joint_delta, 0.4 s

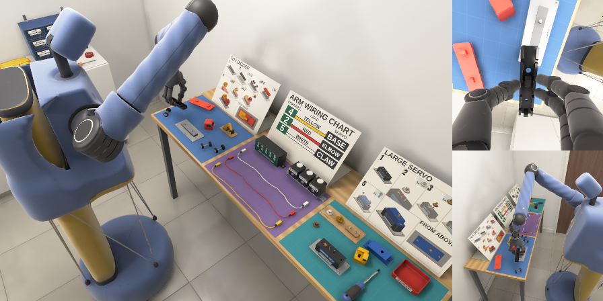R joints 123 -9 -115 108 -51 24 10, 536 259 138, -3 -1 -100, -95 -30 3, 27, tips 0 -25 176, 15 24 177, -15 24 177. Torso joints 608. Base. Camera 48 -1158 1154, 36 63 -69, 87 -50 0

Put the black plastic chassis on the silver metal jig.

R501509500508499498503485t500510497i500491497m500491497 B500500500
